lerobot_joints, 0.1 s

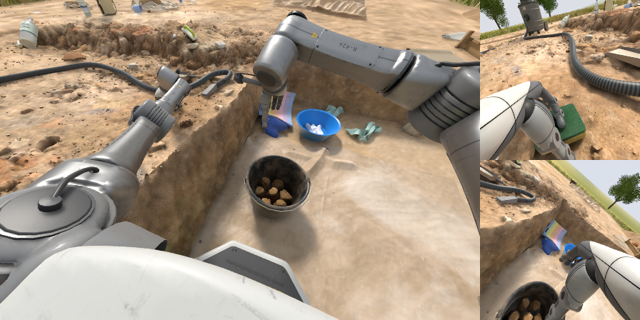R joints 93 24 -65 86 -123 91 -103, 622 107 605, 0 0 -100, 100 0 0, 104, tips 9 -10 133, 25 112 135, 7 113 135, -11 113 131. L joints 59 41 -21 22 13 -63 97, 785 694 437, 37 -1 -93, 11 -99 6, 62, tips 9 5 134, 21 -38 116, 6 -108 135, -11 -108 131. Torso joints 257. Camera 127 28 950, 59 22 -77, 35 -94 0
{"right_j1.pos": 92.7, "right_j2.pos": 24.2, "right_j3.pos": -65.4, "right_j4.pos": 85.6, "right_j5.pos": -122.5, "right_j6.pos": 90.7, "right_j7.pos": -102.6, "right_grip.pos": 100, "right_thumb_x.pos": 8.8, "right_thumb_y.pos": -9.9, "right_thumb_z.pos": 133.1, "right_index_x.pos": 24.9, "right_index_y.pos": 112.2, "right_index_z.pos": 134.9, "right_middle_x.pos": 6.5, "right_middle_y.pos": 112.7, "right_middle_z.pos": 135.4, "right_ring_x.pos": -11.4, "right_ring_y.pos": 113.1, "right_ring_z.pos": 131.4, "left_j1.pos": 58.9, "left_j2.pos": 40.6, "left_j3.pos": -21.3, "left_j4.pos": 22.0, "left_j5.pos": 13.4, "left_j6.pos": -62.8, "left_j7.pos": 97.5, "left_grip.pos": 59, "left_thumb_x.pos": 9.5, "left_thumb_y.pos": 4.9, "left_thumb_z.pos": 134.1, "left_index_x.pos": 21.1, "left_index_y.pos": -38.3, "left_index_z.pos": 116.1, "left_middle_x.pos": 6.4, "left_middle_y.pos": -107.7, "left_middle_z.pos": 135.3, "left_ring_x.pos": -11.4, "left_ring_y.pos": -108.2, "left_ring_z.pos": 131.3, "t1.pos": 256.9}

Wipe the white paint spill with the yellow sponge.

{"right_j1.pos": 92.7, "right_j2.pos": 24.2, "right_j3.pos": -65.4, "right_j4.pos": 85.6, "right_j5.pos": -122.5, "right_j6.pos": 90.7, "right_j7.pos": -102.6, "right_grip.pos": 100, "right_thumb_x.pos": 8.8, "right_thumb_y.pos": -9.9, "right_thumb_z.pos": 133.1, "right_index_x.pos": 24.9, "right_index_y.pos": 112.2, "right_index_z.pos": 134.9, "right_middle_x.pos": 6.5, "right_middle_y.pos": 112.7, "right_middle_z.pos": 135.4, "right_ring_x.pos": -11.4, "right_ring_y.pos": 113.0, "right_ring_z.pos": 131.4, "left_j1.pos": 58.9, "left_j2.pos": 40.7, "left_j3.pos": -21.3, "left_j4.pos": 22.1, "left_j5.pos": 13.3, "left_j6.pos": -62.8, "left_j7.pos": 97.5, "left_grip.pos": 33, "left_thumb_x.pos": 13.5, "left_thumb_y.pos": -18.1, "left_thumb_z.pos": 135.1, "left_index_x.pos": 21.4, "left_index_y.pos": -38.4, "left_index_z.pos": 116.9, "left_middle_x.pos": 6.4, "left_middle_y.pos": -91.7, "left_middle_z.pos": 135.3, "left_ring_x.pos": -11.4, "left_ring_y.pos": -91.2, "left_ring_z.pos": 132.3, "t1.pos": 256.9}
